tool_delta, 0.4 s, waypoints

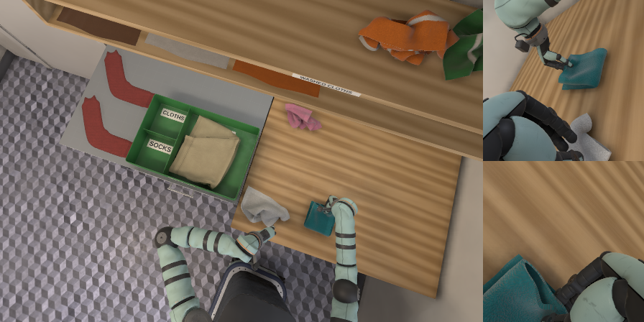R 372 1257 48, -16 89 -42, 33 45 83, 4, tips 13 25 105, 17 42 105, 4 40 106. L 97 1151 -54, 0 100 0, -85 0 -52, 9, tips 12 -29 104, 17 -50 105, 3 -50 105. Base. Camera 2073, 0 98 21, 100 0 0

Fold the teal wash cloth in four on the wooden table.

R501506502500500500496t500504499i500498499m499499499 Lt500500501i500500500m500500500 B500500500
